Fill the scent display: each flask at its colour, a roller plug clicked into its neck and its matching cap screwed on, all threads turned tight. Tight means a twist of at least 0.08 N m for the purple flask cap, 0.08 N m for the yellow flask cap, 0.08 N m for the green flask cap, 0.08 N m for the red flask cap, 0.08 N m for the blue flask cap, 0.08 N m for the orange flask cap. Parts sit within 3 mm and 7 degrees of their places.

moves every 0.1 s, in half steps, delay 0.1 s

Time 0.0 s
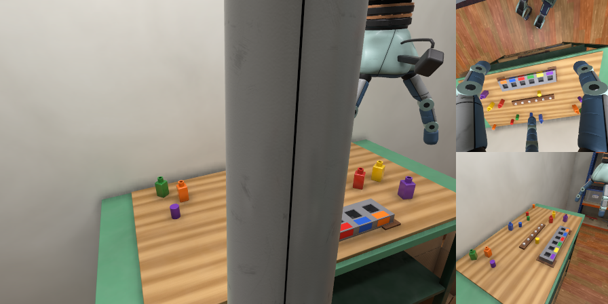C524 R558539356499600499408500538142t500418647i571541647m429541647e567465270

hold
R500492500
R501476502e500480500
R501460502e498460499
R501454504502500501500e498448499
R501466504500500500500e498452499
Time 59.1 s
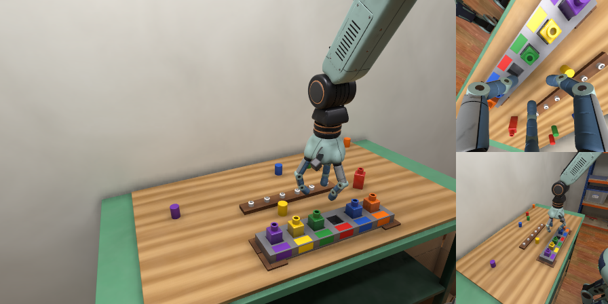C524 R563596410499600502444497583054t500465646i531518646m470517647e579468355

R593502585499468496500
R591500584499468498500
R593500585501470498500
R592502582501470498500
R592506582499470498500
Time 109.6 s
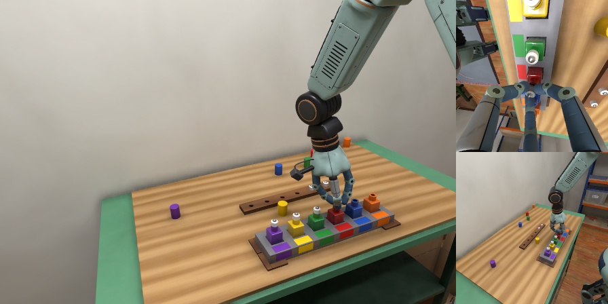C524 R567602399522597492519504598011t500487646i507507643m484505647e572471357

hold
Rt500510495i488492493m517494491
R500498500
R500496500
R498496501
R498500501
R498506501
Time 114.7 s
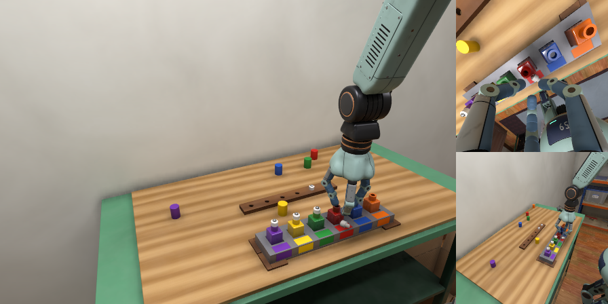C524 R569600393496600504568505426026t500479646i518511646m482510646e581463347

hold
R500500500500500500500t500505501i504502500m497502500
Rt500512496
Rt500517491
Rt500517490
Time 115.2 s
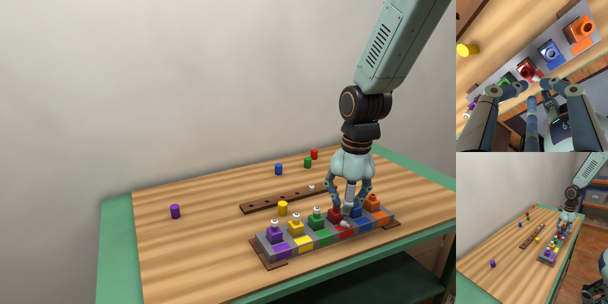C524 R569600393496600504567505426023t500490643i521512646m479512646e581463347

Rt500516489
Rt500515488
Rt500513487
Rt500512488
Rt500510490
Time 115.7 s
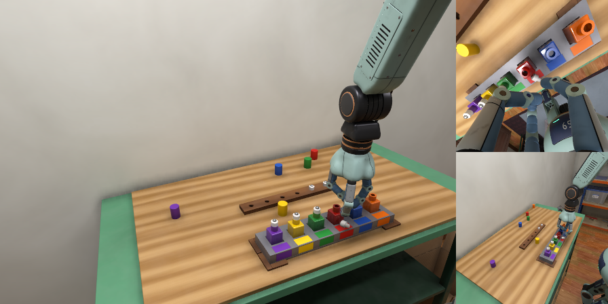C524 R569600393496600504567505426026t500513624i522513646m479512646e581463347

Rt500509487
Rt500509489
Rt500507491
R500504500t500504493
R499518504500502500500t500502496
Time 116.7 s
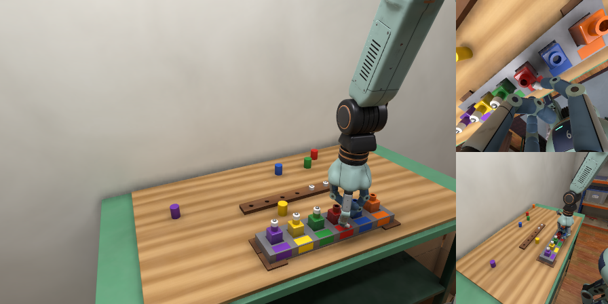C524 R569608394496600504566505425035t500527604i522513646m479512646e579468355

Rt500500497
R500502500t500501496
hold
hold
Rt500500501
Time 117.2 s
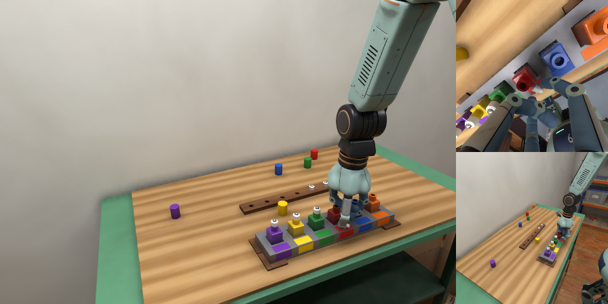C524 R569610394496600504566505425036t500528599i522513646m479512646e579468356

R498504499
R496508499t500500502
R498510499t500501502
R500510500
R500510500
R499510502
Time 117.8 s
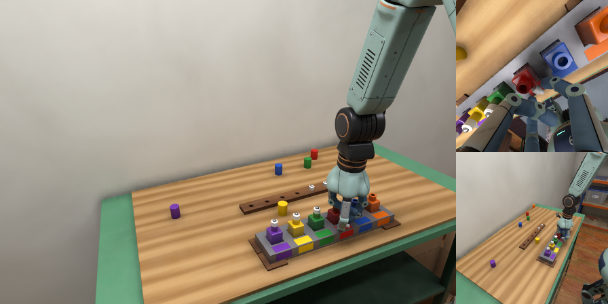C524 R568612394497600504566505425036t500529602i522513646m479512646e578470358

hold
R500500500
Ri500499501m499500501
hold
Rm499500502
hold
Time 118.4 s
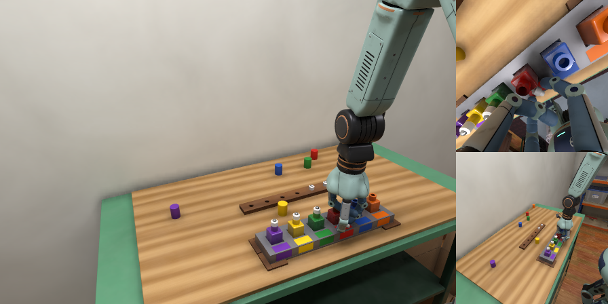C524 R568612394497600504566505425036t500529602i521512647m479512647e578470358

hold
R500498500m498501501
R502496501m497501500
Rm498501499
Rm500500499
Ri500500499m501500499
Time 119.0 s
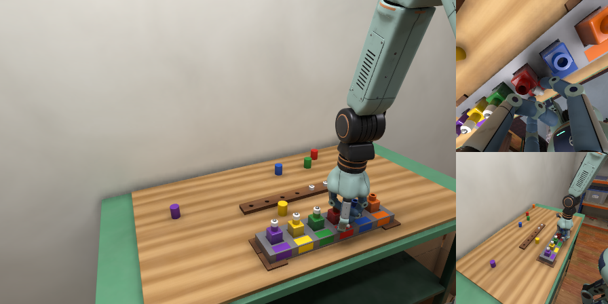C524 R568612394496600504566505425037t500529602i522512647m477513647e578470358

hold
R501500498
hold
hold
R498502499
hold
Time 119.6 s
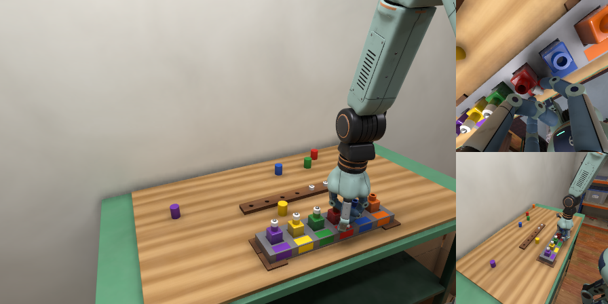C524 R568612394496600504566505425037t500529602i521512646m478513646e578470358

hold
hold
hold
Ri495498501m504497501
hold
Rm504497501
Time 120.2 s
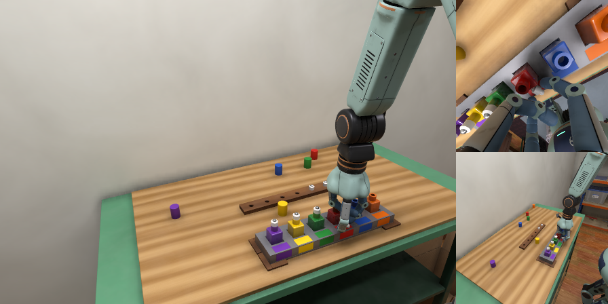C524 R568612394496600504566505425034t500529602i520511647m479512647e578470358

Ri495497500m505497500
Ri494497499m506497499
Rm506497499
Ri496498499m505498499
Ri494497499m507497499
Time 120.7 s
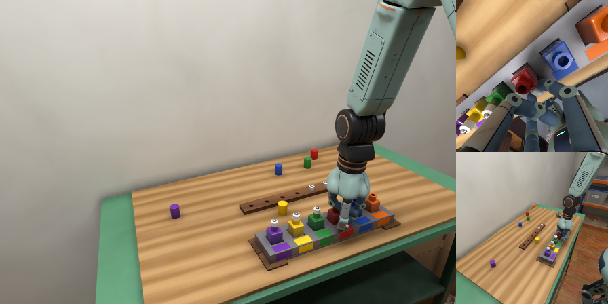C524 R568612394496600504566505425026t500529602i514508647m485508647e578470358

Rm508498498
Ri493497498m509498497
Ri491497496m511498495
Ri489498495m511499495
Ri488499495m511500495
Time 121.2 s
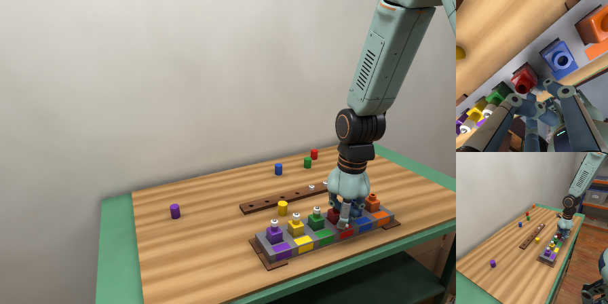C524 R568612394496600504566505425024t500529602i514506648m487506647e578470358

R500498500
R500496500
R501492498
R501488498
R502474499
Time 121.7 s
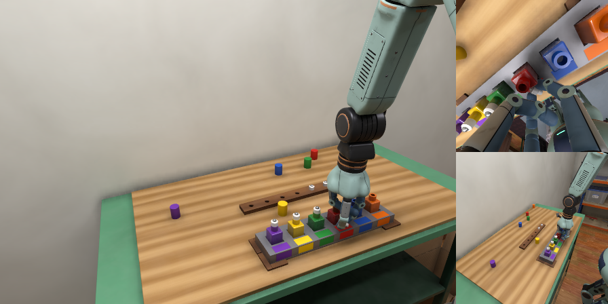C524 R568611393496600504566505425024t500529602i514507648m487507647e579469356

R498460499500498500500
R487442502500490500500
R469434505500478500500
R447446509500472500500
R428466511498472499500
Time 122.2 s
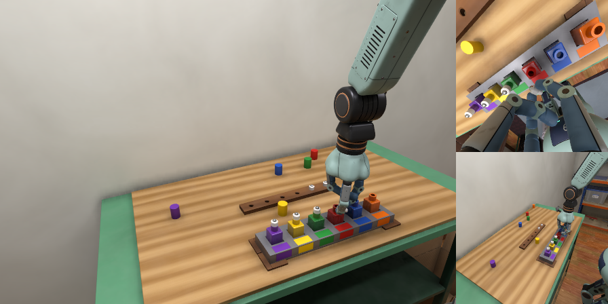C524 R564597394496600504574506433024t500529602i514507648m487507647e579463345

R418482517498470499500
R416492516500470500500
R414498514500472500500
R414500514499470502500
R414502516499470502500
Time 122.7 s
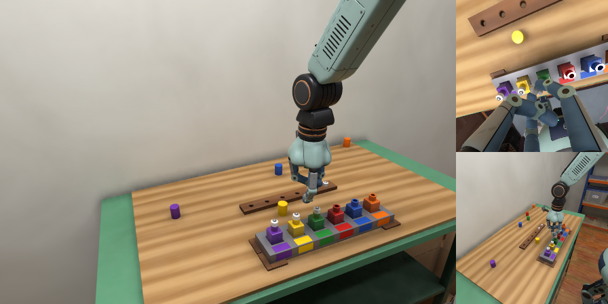C524 R542594398496600502590504456024t500529602i514507648m487507647e570466348

R416502516499472502500
R416500514502472501500
R416502514502470501500
R417510512499470502500
R418522515499470502500
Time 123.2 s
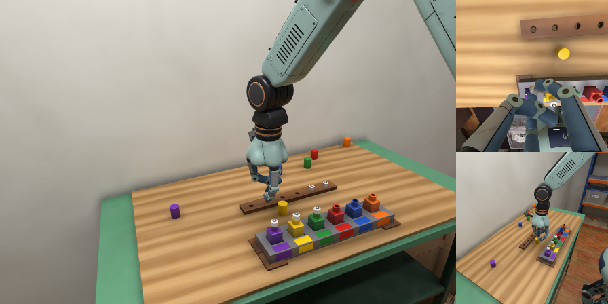C524 R519594402496600501598504482024t500529602i514507648m487507647e559473353

R429542514499472502500
R445558510499472502500
R463572505500470500500
R478578504502472501500
R489568503501478502500
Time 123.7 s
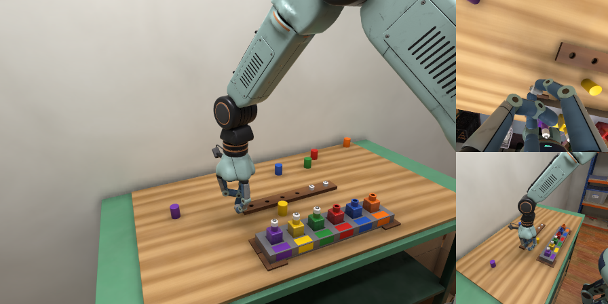C524 R503609405496600499599504510024t500529602i514507648m487507647e546486362

R496548501501484502500
R500526500
R502508499500498500500
hold
hold
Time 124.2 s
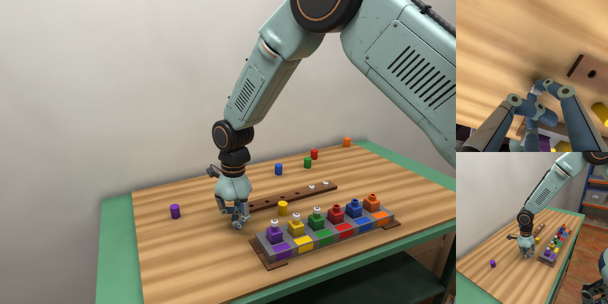C524 R502618405495600499598505520024t500529602i514507648m487507647e544490364

R500500500
R498502501
R498506501
R498510499
R500510500
R500510500
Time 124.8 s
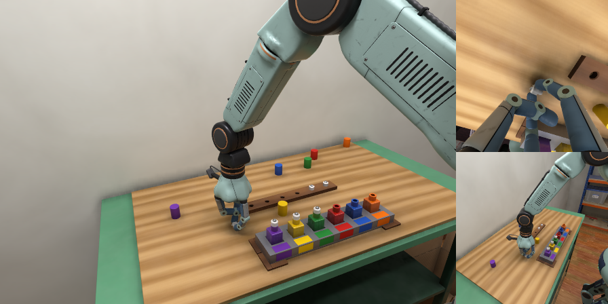C524 R502619405495600499598505520024t500529602i514507648m487507647e544491365

R500512500
R500500500
hold
Ri493499497m509500496
hold
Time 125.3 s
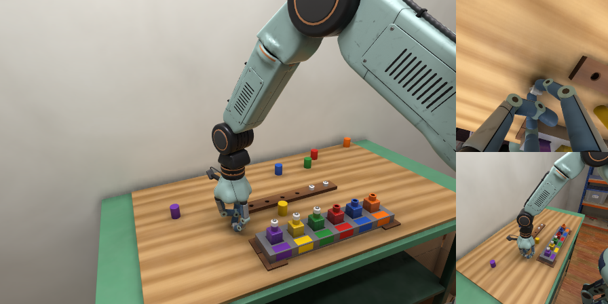C524 R502620405495600499598505520024t500529602i514507648m487507647e543491365

Ri492499497
R500500500m508499497
Ri505503500m496503500
hold
Rm496503499
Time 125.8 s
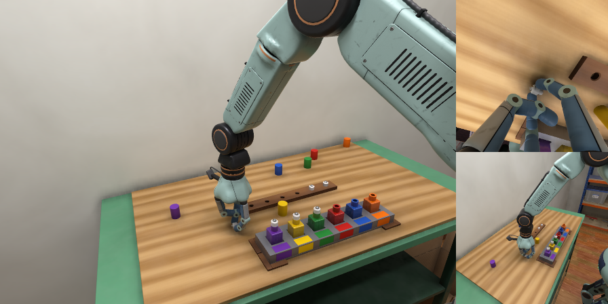C524 R502620405495600499598505520028t500529602i517508648m485509646e543491365

Ri505503499m496502499
Ri503503499m494503500
hold
Rm497502501
Ri500501500
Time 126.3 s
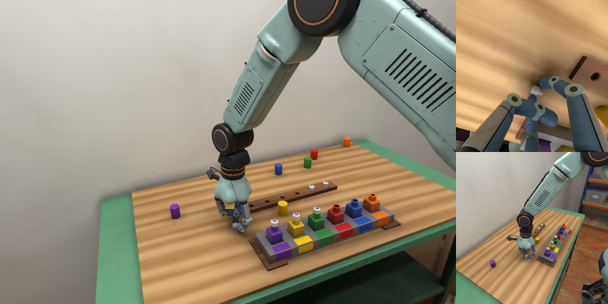C524 R502620405495600499598505520036t500529602i522512647m479512646e543491365

hold
hold
R500478500500498500500
R500460500501488498500
R499468498503454489500
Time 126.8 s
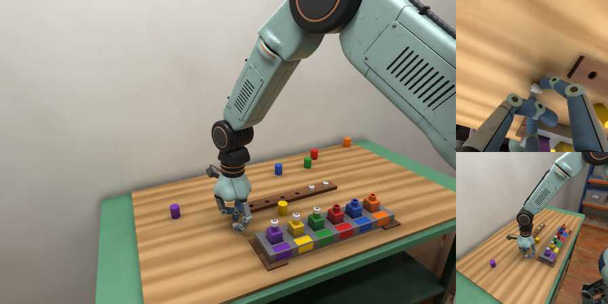C524 R502615405496600499597505523036t500529602i521512647m479513646e545488363

R495488496504420478500
R490498499502406471500
R492500500499404470500
R492498498492402470500
R493500496488404469500
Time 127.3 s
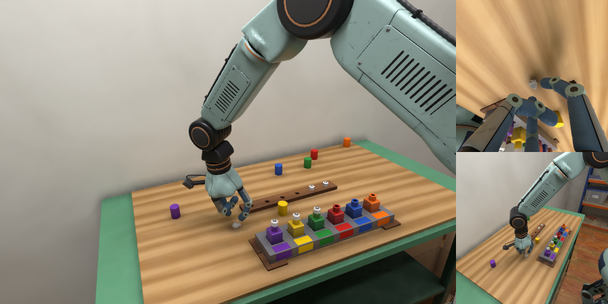C524 R501614405518598504546488588036t500529602i521512647m479513646e537492361

R492500498483406468500
R492502498479408466500
R492502498473408465500
R494502498471410466500
R492502498465412464500
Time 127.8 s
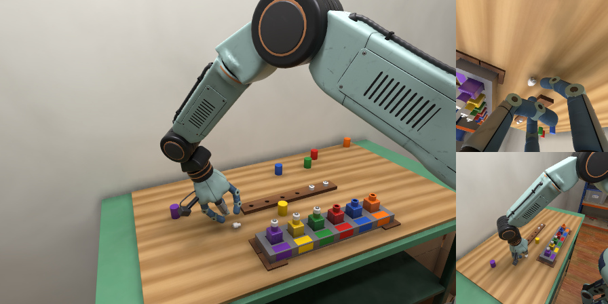C524 R500614404541591510460509591036t500529602i521512647m479513646e528501359

R492500498461414463500
R492502498457418462500
R494502498453420461500
R494504498450422460500
R494504498448426459500
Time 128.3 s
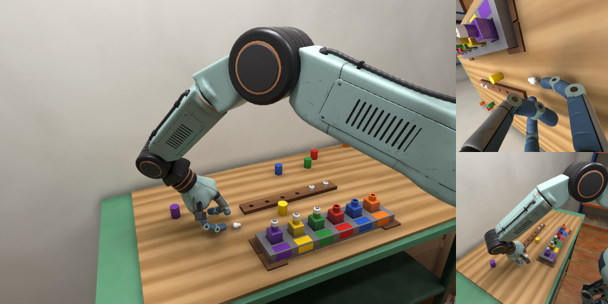C524 R499613404562577514423558526036t500529602i521512647m479513646e519514358

R495502496454442465500
R497500497466460475500
R498500499481478486500
R500502500
hold
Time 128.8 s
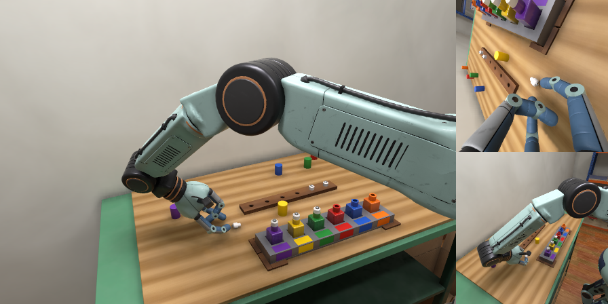C524 R498613404571568517434573484036t500529602i521512647m479513646e515522357

hold
R511502503499498502500
R521504506499496502500
R526504510500494500500
R524506509500494500500
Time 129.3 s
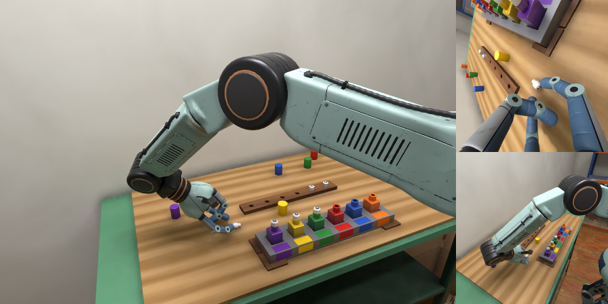C524 R502614405570569519434573482036t500529602i521512647m479513646e517519357

R515508507
R504512501
R500512500
R500510500
hold
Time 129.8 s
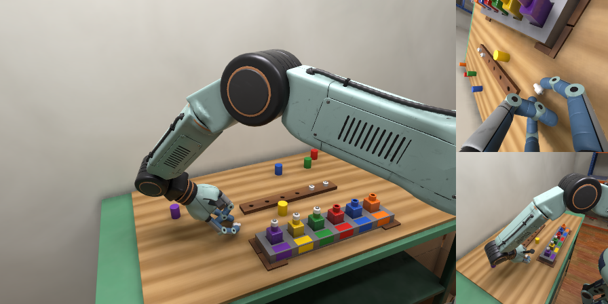C524 R504617406570569520434573481036t500529602i521512647m479513646e517519358

R500502500
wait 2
R500502500
R500504500502500499500
R499508502
R500508500
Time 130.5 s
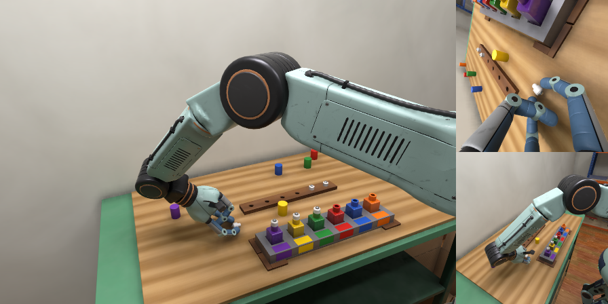C524 R503618406570568520434573482036t500529602i521512647m479513646e517521358

R500508500
R500508500
R500498500
Ri501504501m500502501
hold
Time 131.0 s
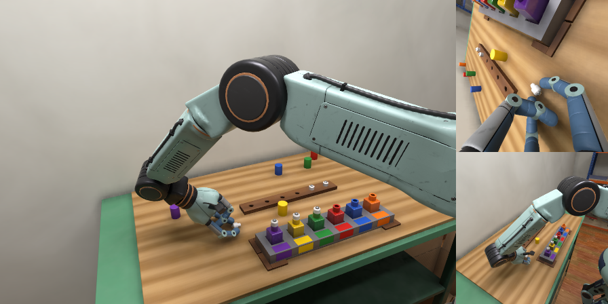C524 R503618406570568520434573482036t500529602i521512647m479512646e517521358

Ri500501500
hold
Ri501500500m500499500
hold
R502500501498500499500m500499499
R501498502
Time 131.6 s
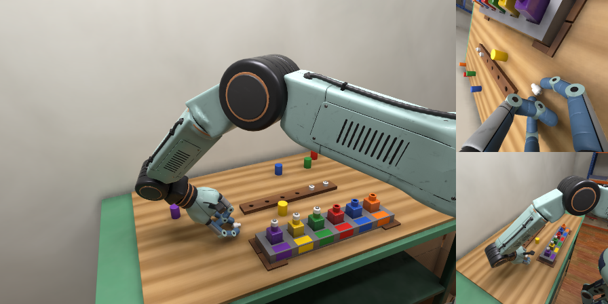C524 R504618406570568520434573482036t500529602i522512647m479512647e517521358

hold
R500500500
Rm500501501
R500500500
hold
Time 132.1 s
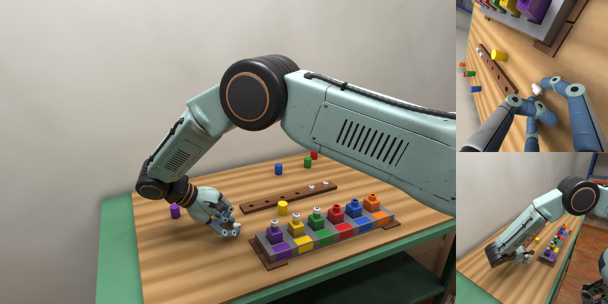C524 R504618406571568520435573481037t500529602i522513647m479513647e517521358

R499500502
hold
hold
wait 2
Ri495497501m505496500
Ri496497501m504497501
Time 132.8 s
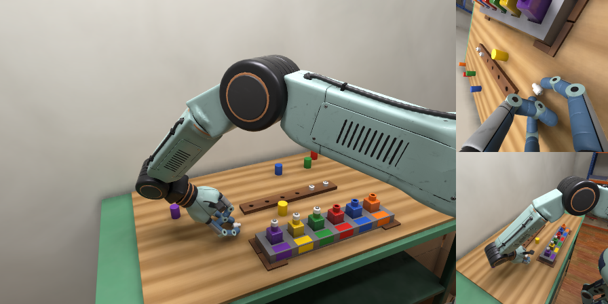C524 R504618406571568520435573481036t500529602i521512647m479512647e517521359

Ri496497501m504497501
Ri494497500m506497500
Ri494497499m506497499
hold
Ri495498499m504498499
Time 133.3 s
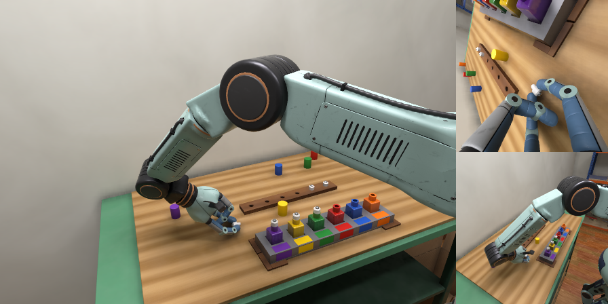C524 R504618406571568520435573481026t500529602i515508648m486508648e517521359

Ri493497498m506497498
Ri491497497m508497497
Ri490496496m510497496
Ri489497495m510498495
Ri489499495m511500495
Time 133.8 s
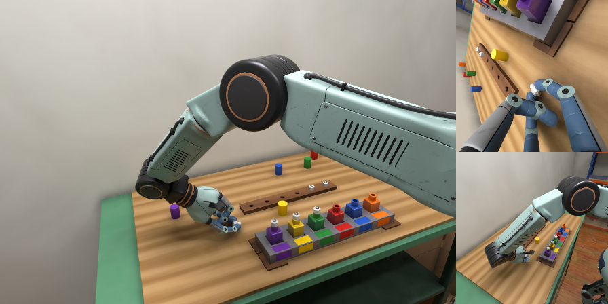C524 R504618406571568520435573481023t500529602i513506647m486506647e517521359

R500498500i489500495m512501495
R500482500
R500464500499506504500
R504460507497536516500
R508468515497568530500
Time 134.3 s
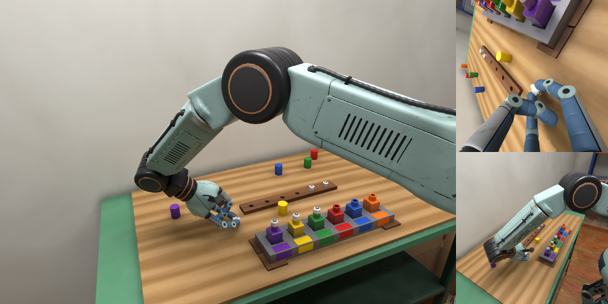C524 R504612406569572512429570489023t500529602i514507647m487507647e520517360

R514478523500586540500
R515486526506594544500
R517492526514598544500
R518494524521598542500
R516494522527596535500
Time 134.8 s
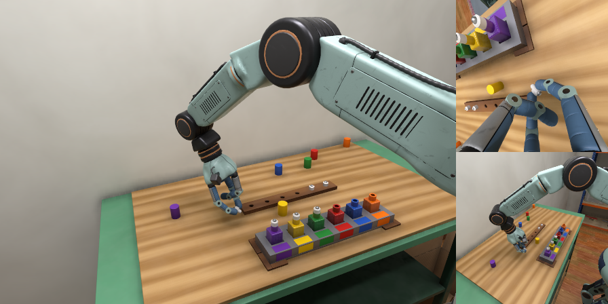C524 R506609411528593476429537560023t500529602i514507647m487507647e538505372

R514496521532598531500
R513498519537596524500
R514498517541594517500
R510498516542590506500
R508500515539586501500
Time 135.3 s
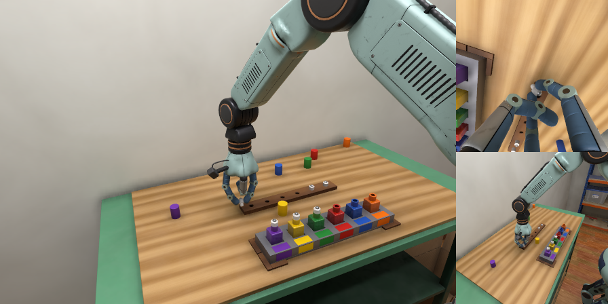C524 R509609417499600502502498600023t500529602i514507647m487507647e549487366

R504502514537580496500
R504502514533576489500
R502504515532578485500
R501508517532586478500
R502510521532594470500
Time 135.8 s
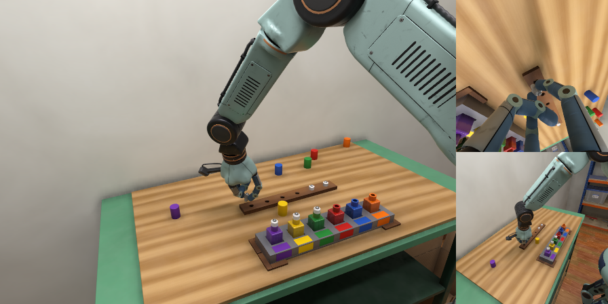C524 R511610422523594527566465566023t500529602i514507647m487507647e541490362

R502516520526596462500
R502520515520594462500
R500522508512574468500
R501520502505548476500
R502512499502524488500
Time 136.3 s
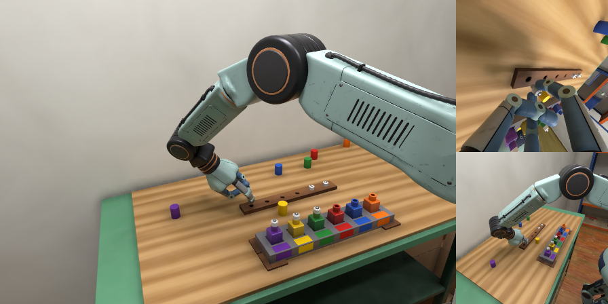C524 R513614425563577508577436504023t500529602i514507647m487507647e527520370

R501504498501508496500
hold
hold
R500502500
R499504504
R498506508
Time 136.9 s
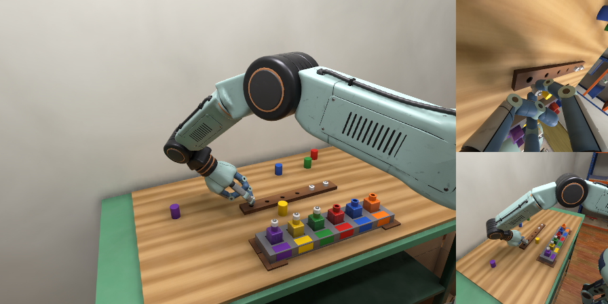C524 R513615425565576506576435501023t500529602i514507647m487507647e527522371

R496508507
R497510503
R500512500
R500512500
R500510500
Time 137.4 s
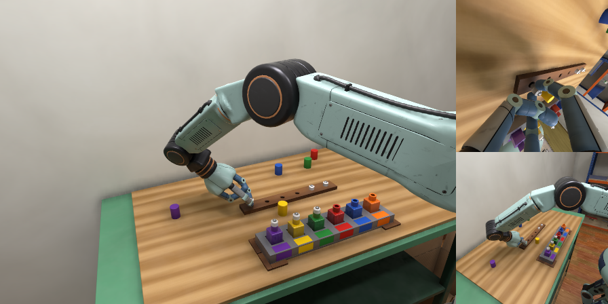C524 R512617426565576506576435501023t500529602i514507647m487507647e526526372

R500510500
R500508500
R500498500i496499499m507499497
R502498501i495499498
hold
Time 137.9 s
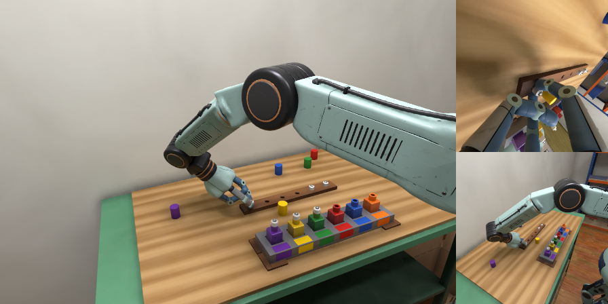C524 R512618426565576506576435501024t500529602i515507648m488508647e526526372

hold
Rm506499498
Ri494499498
Ri504503499m496503499
hold
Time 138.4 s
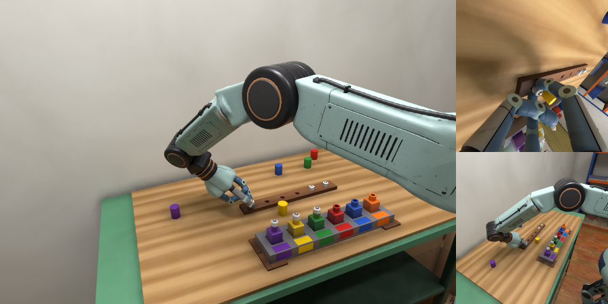C524 R512618426565576506576435501024t500529602i515507648m488508647e526526372

Ri504503499m496503499
Ri505503500m495503500
Ri503502500m494502501
hold
hold
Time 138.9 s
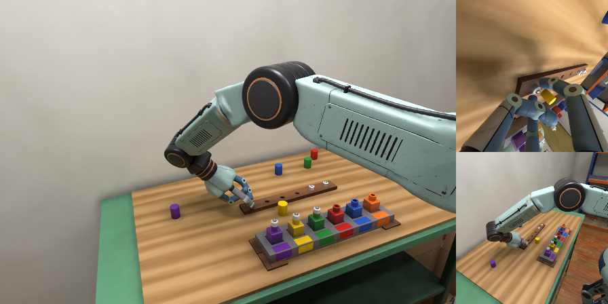C524 R512618426565576506576435501034t500529602i521511647m481512646e526526372

Ri500501500
hold
hold
R500496500
R500492500
R500484500
